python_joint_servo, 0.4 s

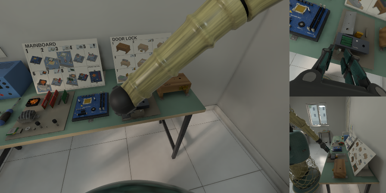R joints 138 3 59 132 71 48 114, 517 169 882, 53 21 -82, 38 -92 1, 30. Torso joints 488. Camera 132 13 1342, 73 12 -68, 16 -99 0
arm.servo_j([2.408, 0.058, 1.022, 2.307, 1.238, 0.836, 1.995])
arm.gripper.move(0.030)
torso.move(0.488)

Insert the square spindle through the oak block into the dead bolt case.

arm.servo_j([2.401, 0.056, 1.017, 2.303, 1.226, 0.837, 2.000])
